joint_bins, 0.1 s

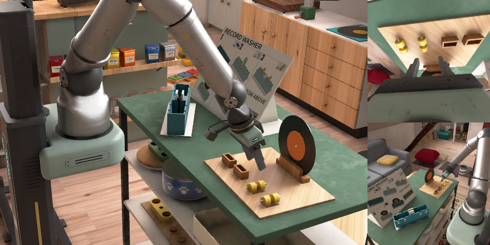R joints 79 36 37 122 -18 12 -30, 413 -323 854, 40 -3 -92, 6 100 0, 50. Torso joints 495. Base. Camera -353 -1351 1555, 42 80 -43, 89 -46 2

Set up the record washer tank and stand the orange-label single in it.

127 131 126 127 127 127 127 115 128 128 128 128
